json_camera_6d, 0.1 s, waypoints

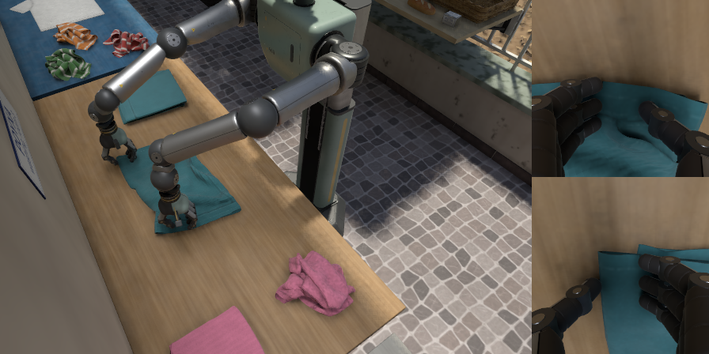R -547 -71 1411, 1 64 77, 83 -44 35, 37, tips 0 -28 145, 23 26 146, 0 26 146, -23 26 146. L -282 150 1220, 1 64 77, -96 22 -17, 36, tips 0 28 145, 23 -26 146, 0 -26 146, -23 -26 147. Base. Camera 1898, -1 -64 -77
{"right": {"position": [-0.547, -0.071, 1.411], "rotation": [-0.556, -0.637, 0.533, 0.831, -0.436, 0.346], "gripper": 0.037, "thumb": [0.000, -0.028, 0.145], "index": [0.023, 0.026, 0.146], "middle": [0.000, 0.026, 0.146], "ring": [-0.023, 0.026, 0.146]}, "left": {"position": [-0.282, 0.150, 1.220], "rotation": [0.272, 0.737, -0.619, -0.962, 0.216, -0.166], "gripper": 0.036, "thumb": [0.000, 0.028, 0.145], "index": [0.023, -0.026, 0.146], "middle": [0.000, -0.026, 0.146], "ring": [-0.023, -0.026, 0.147]}, "base": [0.000, 0.000, 0.000]}

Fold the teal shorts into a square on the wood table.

{"right": {"position": [-0.548, -0.070, 1.413], "rotation": [-0.558, -0.636, 0.534, 0.830, -0.436, 0.348], "gripper": 0.037, "thumb": [0.000, -0.027, 0.145], "index": [0.023, 0.027, 0.147], "middle": [0.000, 0.027, 0.146], "ring": [-0.023, 0.027, 0.146]}, "left": {"position": [-0.283, 0.151, 1.221], "rotation": [0.272, 0.737, -0.619, -0.962, 0.217, -0.165], "gripper": 0.036, "thumb": [0.000, 0.028, 0.145], "index": [0.023, -0.026, 0.146], "middle": [0.000, -0.026, 0.146], "ring": [-0.023, -0.025, 0.147]}, "base": [-0.001, 0.000, 0.000]}
